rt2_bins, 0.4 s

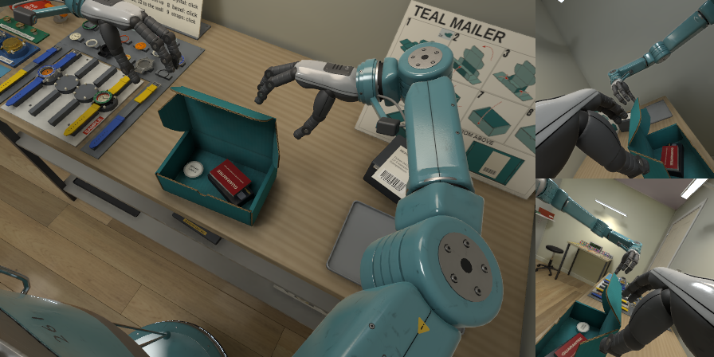R 544 -113 232, -29 46 -84, 12 89 45, 72, tips 15 3 125, 21 90 125, 4 91 125. L 518 129 247, -18 -52 -84, -26 84 -47, 71, tips 15 -4 125, 21 -90 126, 4 -90 125. Base. Camera 184 -244 652, 48 20 -86, 43 -90 4

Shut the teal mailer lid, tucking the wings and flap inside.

0 134 144 119 128 128 128 63 128 128 128 128 128 128 128 128 128 147 94 107 130 132 122 66 128 128 128 128 128 128 128 128 128 128 128 128
